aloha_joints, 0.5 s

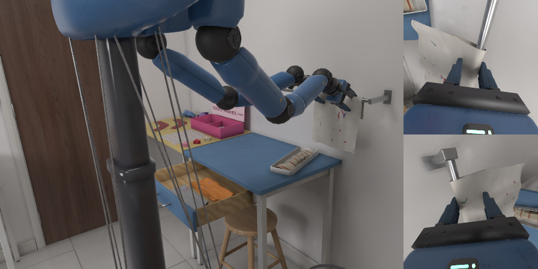R joints -15 44 63 -15 -53 -73, 838 -66 1117, 83 0 -56, -56 0 -83, 55. L joints -14 44 64 -14 -53 -74, 842 73 1124, 83 0 -55, 55 0 83, 38. Torso joints 756. Base. Camera -399 -924 1431, 48 83 -29, 85 -52 -7
[-0.240, 0.772, 1.112, -0.245, -0.928, -1.283, 0.41, -0.255, 0.765, 1.107, -0.259, -0.929, -1.271, 0.58, 0.756, 0.000, 0.000, 0.000]

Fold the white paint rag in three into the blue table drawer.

[-0.242, 0.766, 1.109, -0.244, -0.937, -1.285, 0.35, -0.255, 0.764, 1.104, -0.257, -0.937, -1.271, 0.57, 0.755, 0.000, 0.000, 0.000]
